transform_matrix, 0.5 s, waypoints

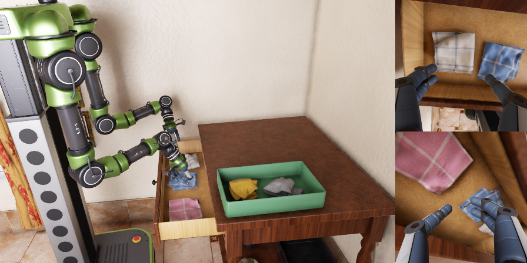R 437 -16 728, 11 23 -97, -73 67 7, 33, tips 0 -25 145, 12 25 146, -12 25 146. L 443 285 762, 21 -2 -98, -8 -100 0, 90, tips 0 54 146, 12 -53 147, -12 -52 147. Base. Camera 363 -1187 1542, 12 89 -43, 99 -16 -5
right matrix: -0.669 -0.735 0.113 0.437 -0.702 0.675 0.227 -0.016 -0.243 0.073 -0.967 0.728; gripper: 0.033; thumb: 0.000 -0.025 0.145; index: 0.012 0.025 0.146; middle: -0.012 0.025 0.146
left matrix: 0.974 -0.084 0.210 0.443 -0.082 -0.996 -0.018 0.285 0.210 0.000 -0.978 0.762; gripper: 0.090; thumb: 0.000 0.054 0.146; index: 0.012 -0.053 0.147; middle: -0.012 -0.052 0.147
base: 0.000 0.000 0.000

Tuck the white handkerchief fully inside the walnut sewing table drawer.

right matrix: -0.205 -0.978 0.036 0.435 -0.884 0.201 0.422 0.020 -0.420 0.055 -0.906 0.682; gripper: 0.036; thumb: 0.000 -0.027 0.146; index: 0.012 0.026 0.146; middle: -0.012 0.026 0.146
left matrix: 0.974 -0.084 0.210 0.443 -0.082 -0.996 -0.017 0.286 0.210 0.000 -0.978 0.762; index: 0.012 -0.052 0.147; middle: -0.012 -0.053 0.147
